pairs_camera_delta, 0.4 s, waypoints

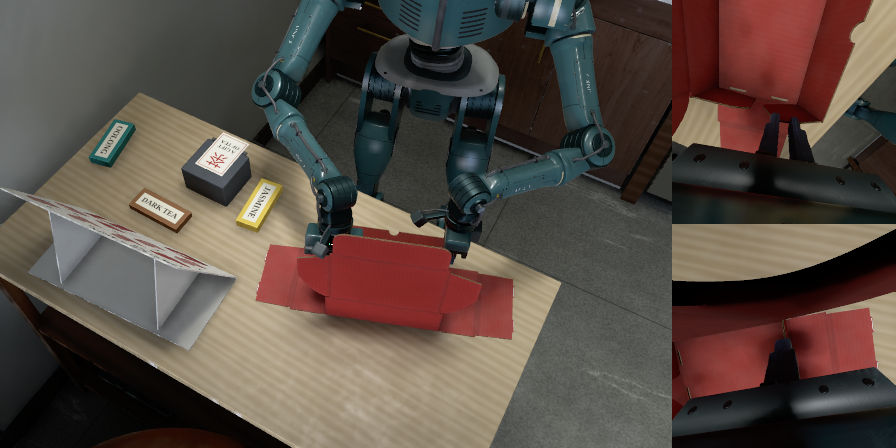R -10 113 1423, -6 81 58, -99 -12 6, 0. L 238 64 1443, -4 58 81, 17 -80 58, 14. Base. Camera 1314, 1 -57 -82

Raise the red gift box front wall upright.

R: position x=-1 y=+5 z=+5 rotation rx=-0.1 ry=+0.1 rz=+0.0 | L: position x=-3 y=+25 z=-3 rotation rx=+0.5 ry=+0.3 rz=-0.2 grip=+26 | base forward=+0 left=+0 turn_left=+0.0
